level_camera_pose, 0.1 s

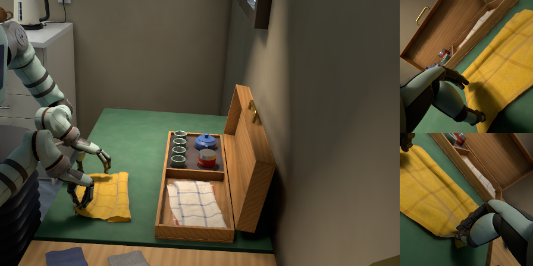R -264 671 1018, 2 100 0, 100 -2 8, 0, tips 12 28 104, 18 38 104, 3 36 104. L -275 675 1208, 15 99 1, -98 15 -10, 60, tips 13 -3 104, 17 -76 105, 3 -75 105. Base. Camera 1483, 3 40 92, 100 -8 0
R434668504502600500600498508000t500500500i500500500m500500500 L431669552515599501402515490060t500500500i500500500m500500500 B500500500

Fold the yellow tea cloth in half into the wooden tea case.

Rt502517494i497489494m502495497 L432670552515599501402515490059m500499500
